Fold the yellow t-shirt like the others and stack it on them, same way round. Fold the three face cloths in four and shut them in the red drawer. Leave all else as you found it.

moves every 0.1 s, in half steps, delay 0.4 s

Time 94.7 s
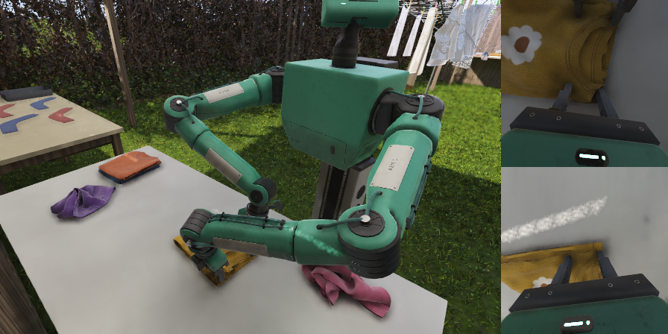C529 R502662402481597489569505428049e446568458 L479663381512597519569506428050e555582336

hold
R500504500500500500500
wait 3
R500506502 L502506502
R498506502500500500494 L502506504500500500493
R496504503 L499504506
R493504505500500500490 L497504508500500500490
R495506507 L497506508
R495506507500500502491 L497506506498500500496
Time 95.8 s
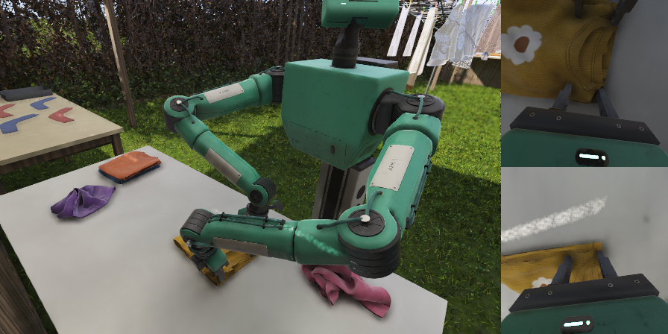C529 R502662402481597488569505428049e446568459 L479663381512597519569506428050e555582336

R493504509 L497504508
R493506509500502500494 L497504508500500498493
R493506507 L495504507
R495504507502500500493 L497506508500500500493
R495506509 L497506508
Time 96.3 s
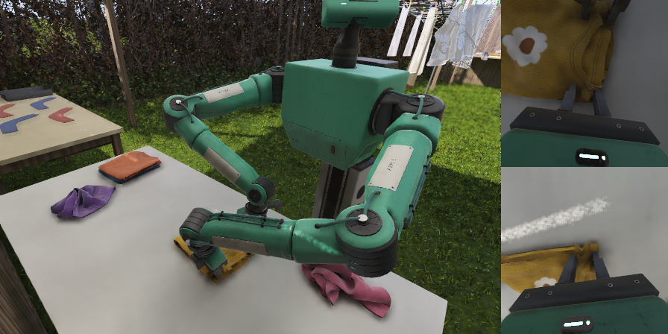C529 R501662403481597488569505428030e445568460 L478663382512598518569505428032e554582337

R495506509500500500492 L497504506500500500493
R495506509 L497504508
R495506507500500500493 L497506508500500500493
R495504507502500500493 L497506506500500500493
R495506505 L498504504
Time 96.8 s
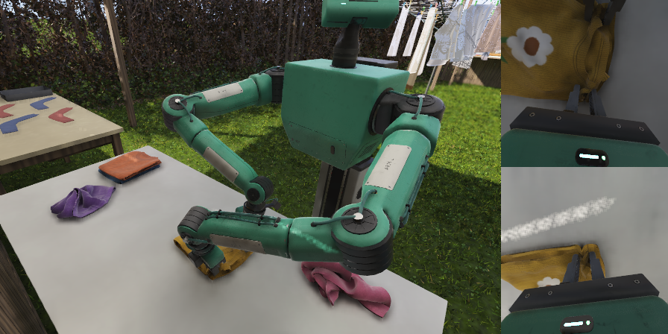C529 R499662404481597488569505428020e444568461 L477663383512598519569506428019e553583338

hold
L500506504
hold
hold
hold
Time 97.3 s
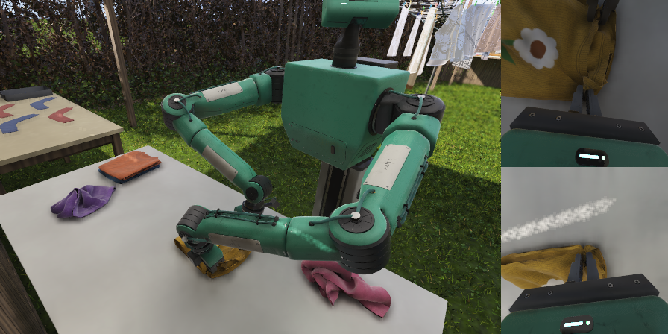C529 R498662405480597488569505428008e443567463 L476663384512597519569506428008e552583338

R497500506500502498500 L500498502498502500500
R497492506 L502488502
R495480505502502500500 L499476506498502498500
R497468508 L497466508
R495458509 L493458509
R492452513 L493452511
R488448515e485460522 L488446517
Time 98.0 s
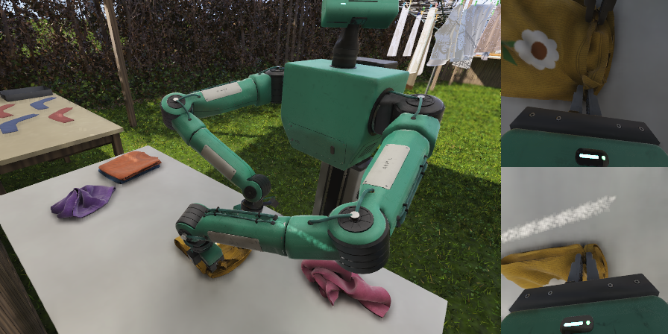C529 R498661406481598488569505427008e443567464 L476661385513597518569505427008e552582338

R488452515e487460521 L488450517
R493470509 L493470511
R500490504 L500490504
L502498500
hold
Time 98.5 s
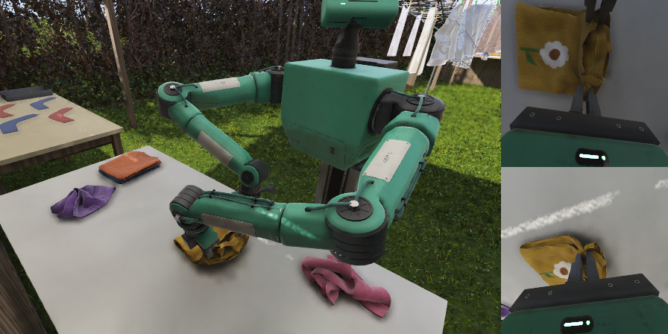C529 R495649408481598489568505427008e440559467 L473649388513598518568504427008e549577338

hold
hold
hold
L504500500
hold
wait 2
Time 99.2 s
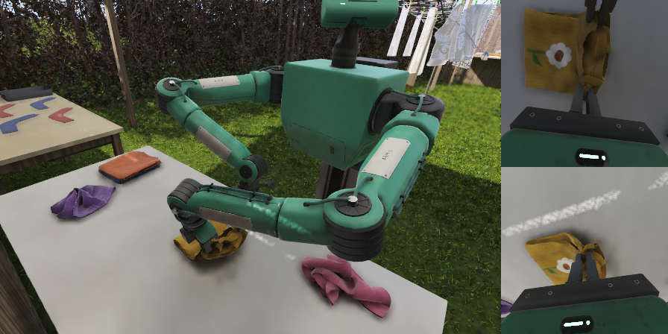C529 R494647409481598489568505427008e439556469 L472647388513597518568504427008e548575339

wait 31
R495474507498500500500 L493474509e487484506
R486450516496500498500 L484448518e481472510
R479440528 L477438525e472470517
R474442533498500498500 L474440531498498500500
R470442533 L470440535
R470442535498500498500 L470440535498500498500
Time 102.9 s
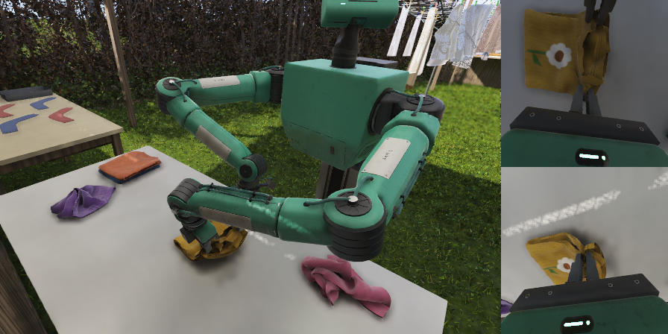C529 R493643410481597488568504427008e437552473 L471643389513597518568504427008e546572339

R470440535 L472438535
R472440533498500498500e492460569 L472438535498500498500
R476440529e497458562 L474440529
R479442524498498500500 L479440522498500500500
R484446512500492500500 L491444507498494500500e491468511
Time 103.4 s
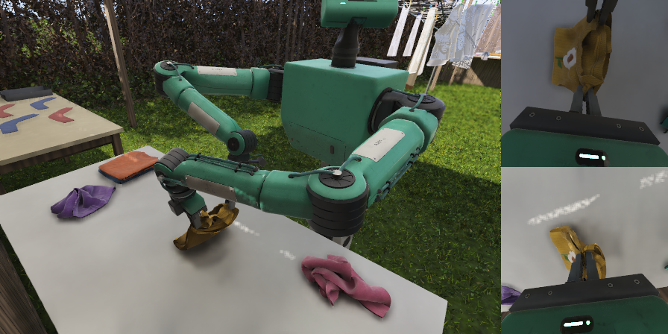C529 R486629418483598486569502427008e433544487 L464629397514598517569502428008e539566345

R488452501500486500500 L501454492500486500500e505472495
R491464491500480500500 L507464475500480500500
R490474485500476500500 L512472467500474500500
R490476483500472500500 L514476465502470500500
R490476483500470500500 L516476466502470500500
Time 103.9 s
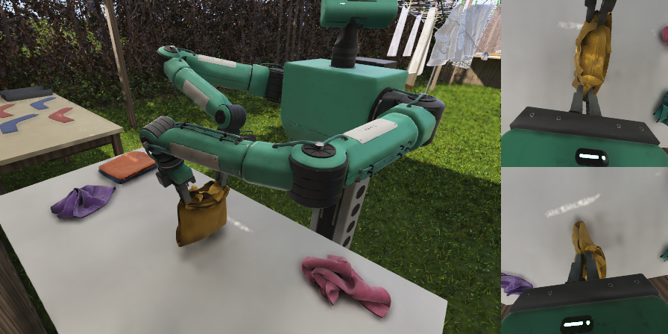C529 R479613425485598484571499429008e432534504 L457613404515598515570500429008e532557352

R488476480500470500500 L518474466500470500500
R488476480500470502500 L516476466500470500500
R489486478500470502500 L516486466500470500500
R489496478500470500500e500506496 L518494466500470500500e527494475
R487498478500470500500 L518498468500470500500
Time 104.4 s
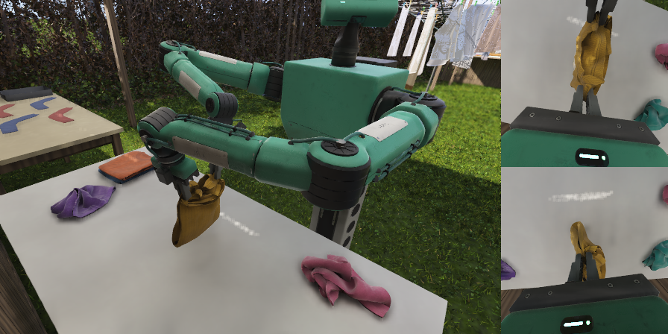C529 R475605421489598481585499448008e433531508 L460605395511598519586501448008e538553345

R487496476498470500500 L518498468500470500500
R487498476498470500500 L518498470500470500500
R485500476500470500500 L518498472500470500500
R487498474500470500500 L518498472500470500500
R487498472500470500500 L519498472500472500500
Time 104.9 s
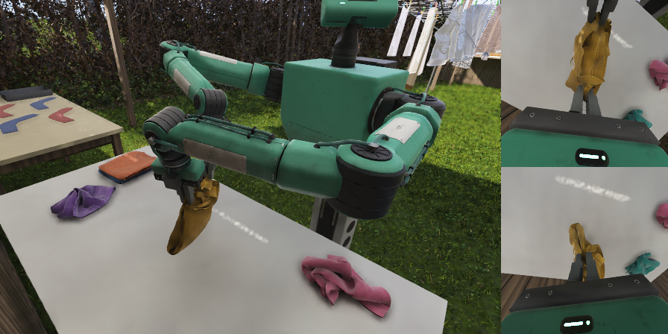C529 R471602415495598479597500475008e433531509 L464602386505598521597500475007e547551337

R487498472500470500500 L519498474500470500500
R487498472498470502500 L517498476500470500500e528494483
R487498472498470500500e501506478 L517498476500470500500
R485498470500470500500 L517498478500470500500
R486498468500470500500 L517498478500470500500
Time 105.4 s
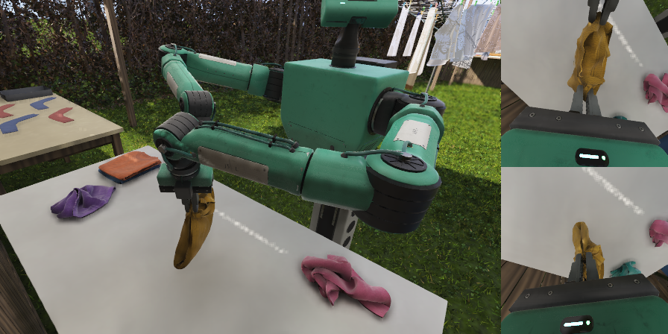C529 R466602408501598478600499503007e432534506 L468602378499598522600500503007e555552331

R488498468500470500500 L519500480502470500500
R486498468498470502500 L517498480500470500500
R488498468498470502500 L517498480500470500500
R488498466500470500500 L514496482500470500500
R488498466500470500500 L514496484500470500500
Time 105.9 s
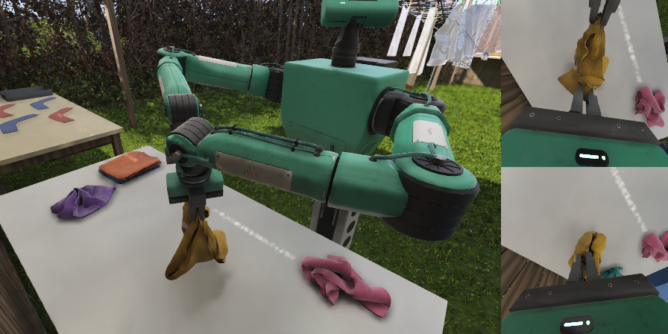C529 R462602400508598479595499532007e432536500 L472602371493598521595500532007e563550326

R490498469500472500500 L514498484500472500500
R491498471500476500500 L512498487500476500500
R495498477500482502500 L509498491500482500500
R496498485500486502500 L507498495500486500500
R499498492498492500500 L504498498500492500500
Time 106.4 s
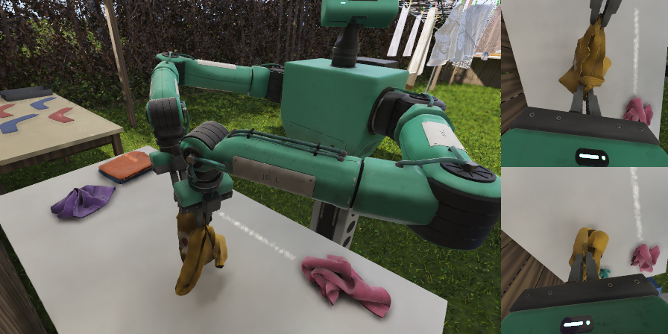C529 R458602390513597482582500558007e433539492 L476602365487598518581500558007e571550322

hold
R500498502
hold
hold
hold
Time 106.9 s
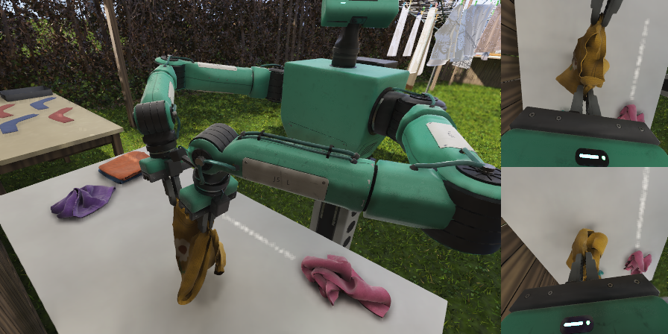C529 R456602384516597484571500570007e434541486 L478602363484598516571500570007e574550321

hold
hold
hold
hold
hold
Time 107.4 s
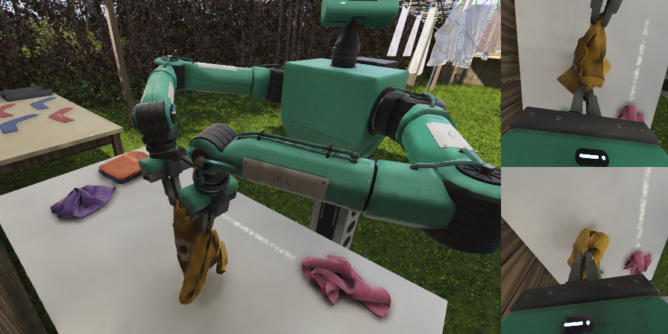C529 R456602384516597484571500570007e434541486 L478602363484598516571500570007e574550321

hold
hold
hold
hold
hold
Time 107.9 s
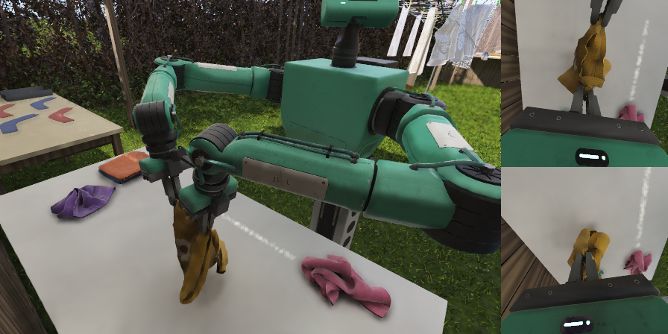C529 R456602384516597484571500570007e434541486 L478602363484598516571500570007e574550321

hold
hold
hold
hold
hold
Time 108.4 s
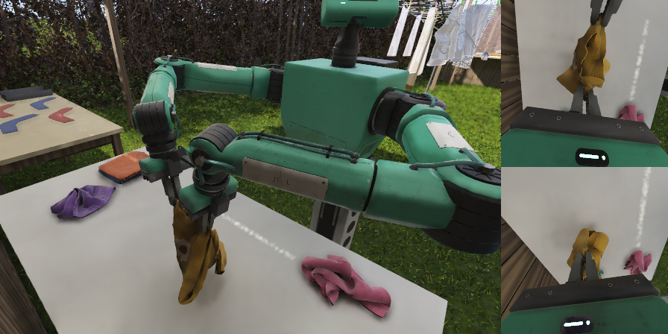C529 R456602384516597484571500570007e434541486 L478602363484598516571500570007e574550321

B500499500
B499495501
B499489502
B498484502
B497479503
B497474504
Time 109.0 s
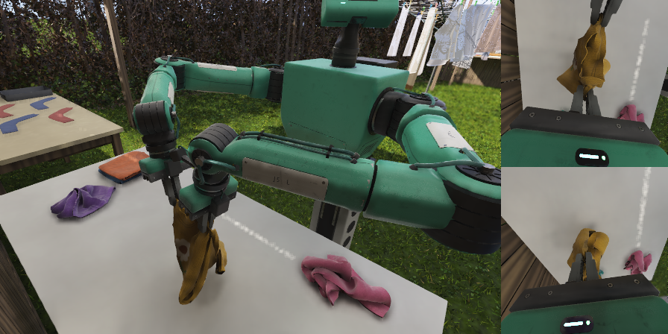C529 R456602384516597484571500570007e434541486 L477602363484598516571500570007e574550321

B496469505
B495464505
B495460506
B495456507
B494452507
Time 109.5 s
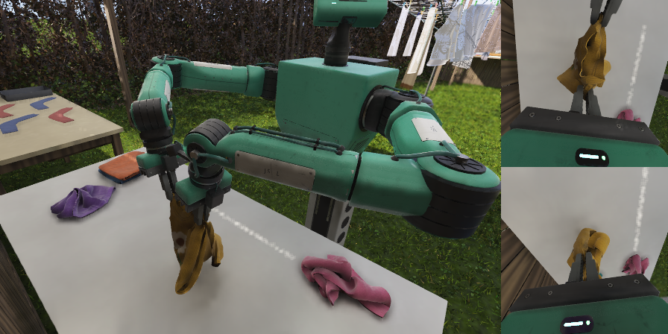C529 R452602391516597484571500571007e428541493 L473602370484597516570500571007e570550329

B494447508
B494444508
B493441509
B492438509
B492435510
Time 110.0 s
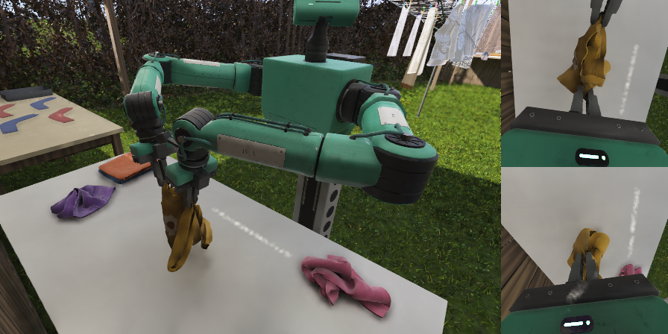C529 R440602409516597484569500573007e412541512 L462602388484597515568500573007e558550353

B492433510
B492432510
B492430510
B492428511
L502498502 B491428511
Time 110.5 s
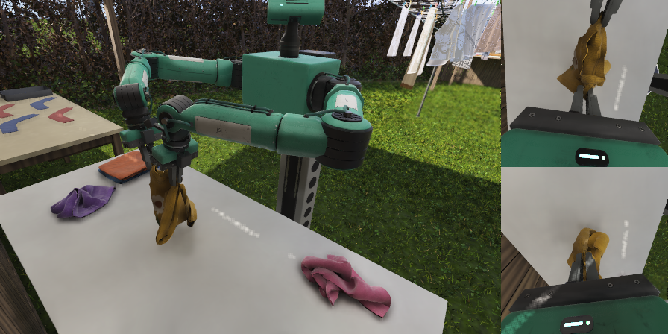C529 R425602431517597485566500575007e395541530 L448602410483597515566500575007e547550376

B491427511
B491427510
B492428511
B492429511
B492430511
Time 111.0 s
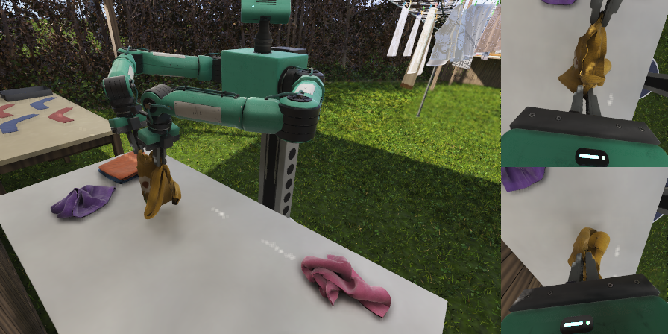C529 R405602457517597486563500578007e371541555 L428602438483598514563500578007e529550407

B492431510
B492433510
B492435509
B492437509
B493440509
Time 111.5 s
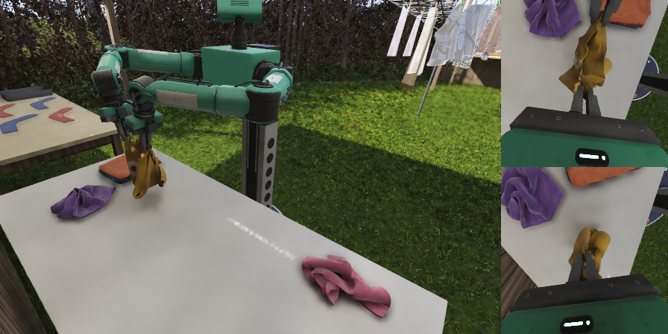C529 R383602483518597486560500580007e346541580 L408602464482598513560500580007e509550438

B493444509
B494448508
B494451507
B495456506
B495460506
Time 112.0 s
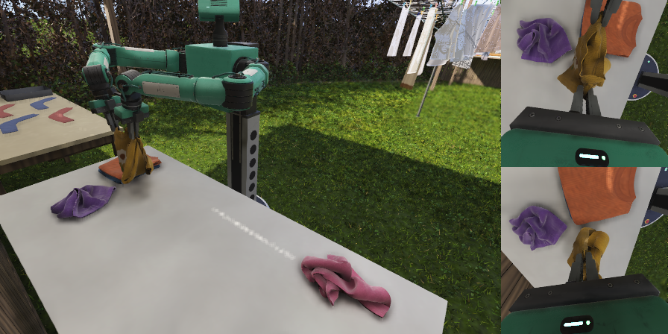C529 R363602506519597487557500582007e322541601 L388602488482598512557500582007e491550465

B496464506
B496469505
B496474504
B497479503
B498484502
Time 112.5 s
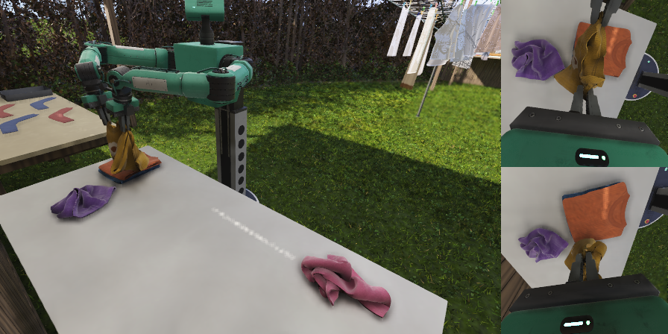C529 R346602523519597487554500584007e302541617 L372602506481598512554500584007e474550487

B499489501
B499494501
hold
hold
hold
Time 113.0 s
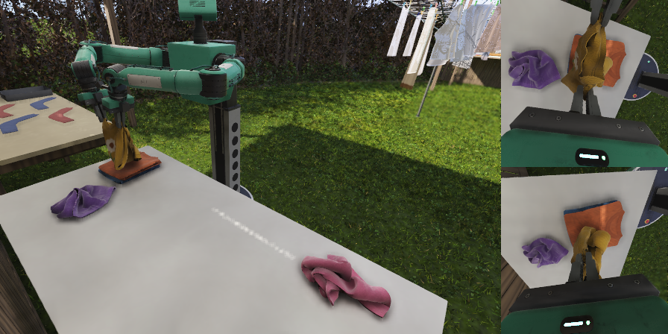C529 R339602530519597488553500585007e295541623 L365602513481598512553500585007e469550495

hold
hold
hold
hold
hold
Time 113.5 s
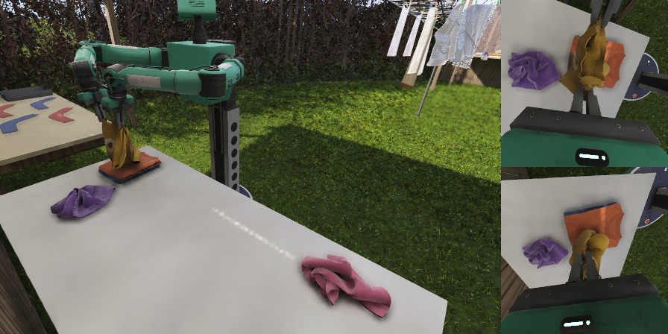C529 R339602530519597488553500585007e294541624 L365602514481598512553500585007e468550496

hold
hold
hold
hold
hold
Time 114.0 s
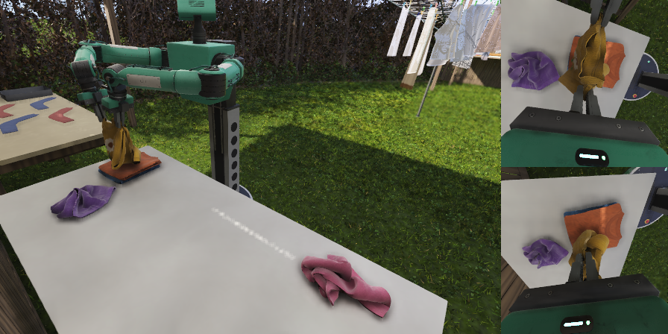C529 R339602530519597488553500585007e294541624 L365602514481598512553500585007e468550496

hold
hold
hold
B499504500
B497511499
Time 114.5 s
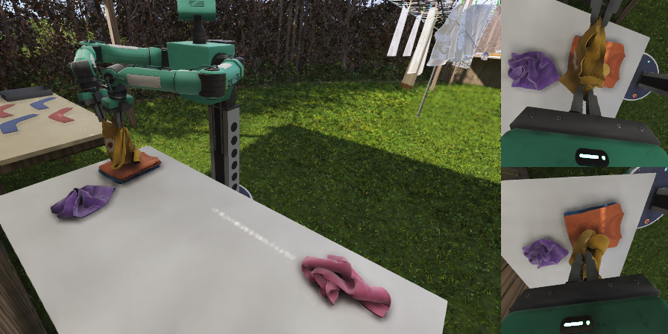C529 R339602530519597488553500585007e294541624 L365602514481598512553500585007e468550496

B496519498
B494526498
B493532498
B491538498
B490544498
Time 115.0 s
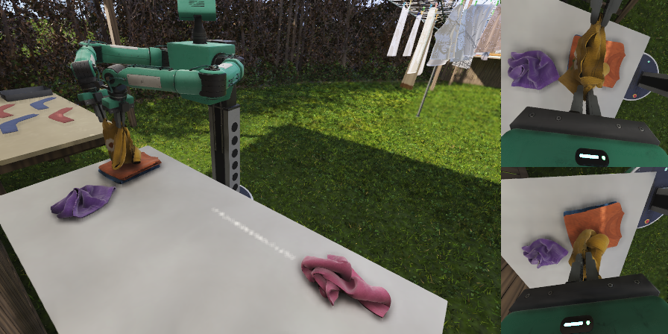C529 R340602530519597488553500585007e296541623 L366602514482598512553500585007e470550495

B489550497
B488554496
B487559496
B486562496
B485565496
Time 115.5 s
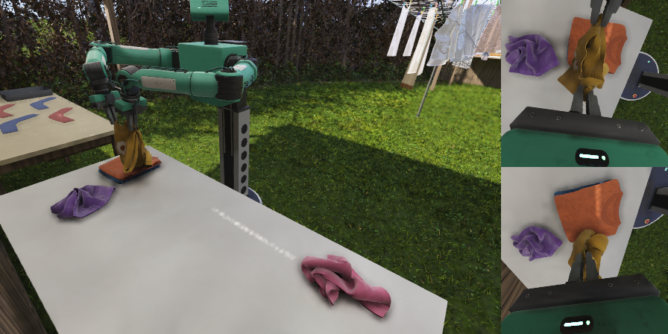C529 R357602523519597487554500584007e313541617 L383602506482598512554500584007e486550487

B485567496
B485568496
B484568496
B484569495
B485568495
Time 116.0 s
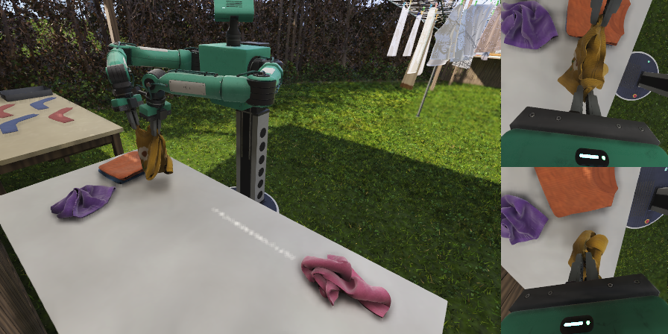C529 R389602508519597487555500583007e351541602 L415602492482598512555500583007e521550469

B486565496
B486563496
B486560496
B487556497
B488551497
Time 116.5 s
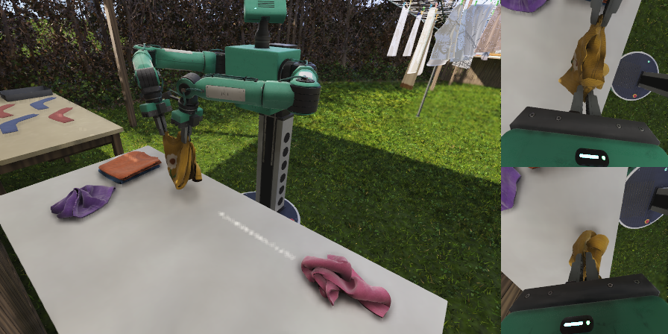C529 R419602495518597487557500582007e378541590 L445602478482598512557500582007e547550455

B490546497
B491541497
B492534498
B494527498
B496521499
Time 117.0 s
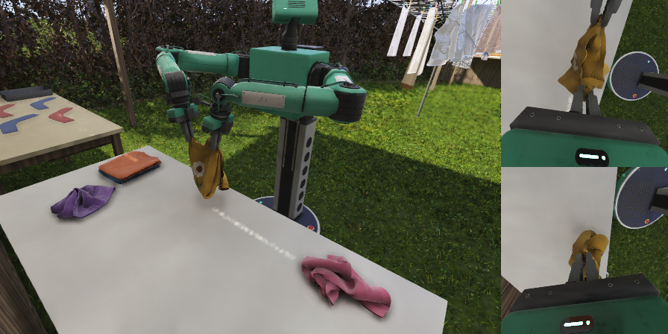C529 R448602481518597487558500582007e408541577 L473602464482597513558500582007e575550440

B497514499
B498506500
hold
hold
hold
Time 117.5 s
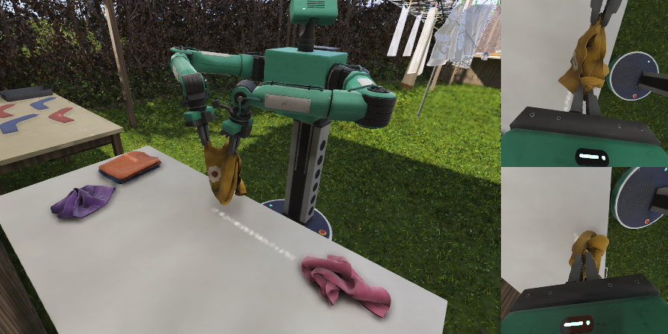C529 R463602473518597487559500581007e425541570 L488602456482597513558500581007e590550431

hold
hold
hold
hold
hold
